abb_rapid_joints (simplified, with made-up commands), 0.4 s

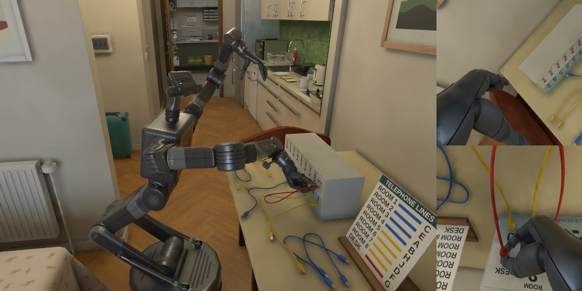R joints 116 23 -112 93 56 -75 -73, 665 -156 927, 90 -42 -11, -5 16 -99, 0, tips 14 37 124, 17 57 126, 7 45 63, -10 43 56, -22 42 51. L joints 155 52 -83 87 101 -112 38, 399 299 1266, 0 0 -100, -100 0 0, 96, tips 15 12 123, 21 -106 124, 4 -106 125, -13 -107 122, -28 -104 102. Torso joints 178. Base. Camera 462 -1211 1557, -15 90 -40, 99 15 -2
T_ROB_R: MoveAbsJ [116.3,23.1,-111.7,92.5,56.3,-75.1,-73.2], v10, fine, tool0;
T_ROB_R: g_MoveTo 0.0;
T_ROB_R: Set_thumb [13.9,36.9,124.1];
T_ROB_R: Set_index [16.6,57.2,125.7];
T_ROB_R: Set_middle [6.7,45.4,62.6];
T_ROB_R: Set_ring [-10.4,43.2,55.6];
T_ROB_R: Set_little [-22.0,41.8,50.9];
T_ROB_L: MoveAbsJ [155.2,52.2,-82.6,87.4,101.1,-112.2,38.2], v10, fine, tool0;
T_ROB_L: g_MoveTo 96.0;
T_ROB_L: Set_thumb [15.0,12.0,123.1];
T_ROB_L: Set_index [21.1,-105.7,124.2];
T_ROB_L: Set_middle [4.0,-106.2,125.3];
T_ROB_L: Set_ring [-12.5,-106.9,121.5];
T_ROB_L: Set_little [-28.1,-104.4,102.2];
Set_torso [178.4];
Set_base [0.0,0.0,0.0];

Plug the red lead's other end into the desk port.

T_ROB_R: MoveAbsJ [115.8,22.5,-111.7,91.4,55.6,-74.6,-73.1], v20, fine, tool0;
T_ROB_R: g_MoveTo 0.2;
T_ROB_R: Set_thumb [19.9,74.9,103.1];
T_ROB_R: Set_index [23.6,19.1,102.7];
T_ROB_R: Set_middle [6.7,44.6,63.1];
T_ROB_R: Set_ring [-10.6,43.5,55.3];
T_ROB_R: Set_little [-21.4,41.0,51.2];
T_ROB_L: MoveAbsJ [155.1,52.2,-82.6,87.4,101.0,-112.2,38.1], v10, fine, tool0;
